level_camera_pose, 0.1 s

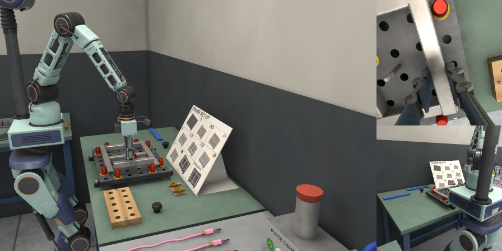R -253 555 1326, 0 100 0, 35 0 -94, 24. Base. Camera 1454, 0 29 96, 100 1 0
R437639581500600500535500406024 B500500500

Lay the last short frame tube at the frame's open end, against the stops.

R437642582500600500534500406000
